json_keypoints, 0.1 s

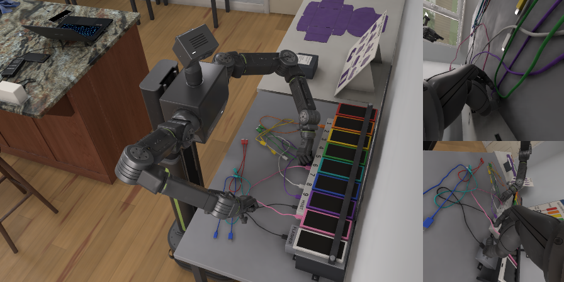R 385 -347 160, 34 0 -94, 0 100 0, 16, tips 14 19 91, 14 59 92, 6 37 62, -8 34 55, -18 33 50. L 491 77 1, 44 -17 -88, 37 93 0, 2, tips 15 -28 91, 15 -49 92, 5 -37 53, -8 -34 48, -18 -35 43. Base. Camera 712 -1091 1370, -35 61 -71, 91 39 -11
{"right": {"points": [344.0, -347.4, 273.3, 384.8, -364.8, 160.3, 384.8, -329.0, 160.5], "thumb": [14.1, 19.4, 90.9], "index": [14.0, 58.8, 91.5], "middle": [5.6, 36.7, 62.2], "ring": [-8.2, 34.1, 55.2], "little": [-18.0, 32.8, 50.0]}, "left": {"points": [438.3, 97.6, 106.7, 495.1, 87.2, 1.0, 487.1, 66.7, 1.0], "thumb": [14.9, -28.3, 90.5], "index": [15.3, -48.9, 91.8], "middle": [5.1, -37.0, 53.5], "ring": [-7.8, -34.5, 47.8], "little": [-17.9, -34.6, 43.1]}, "base": [0.0, 0.0, 0.000]}

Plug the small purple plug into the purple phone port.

{"right": {"points": [344.1, -347.4, 273.2, 384.9, -364.9, 160.3, 384.9, -328.8, 160.5], "thumb": [14.2, 19.3, 90.9], "index": [13.7, 58.8, 91.5], "middle": [5.6, 36.7, 62.3], "little": [-17.8, 32.9, 50.1]}, "left": {"points": [438.1, 96.5, 130.0, 494.6, 85.7, 24.2, 487.2, 66.6, 24.1], "thumb": [18.8, -52.9, 72.1], "index": [21.4, -24.7, 72.3], "middle": [5.1, -38.0, 52.5], "ring": [-8.8, -35.5, 46.9], "little": [-17.7, -34.6, 42.9]}}
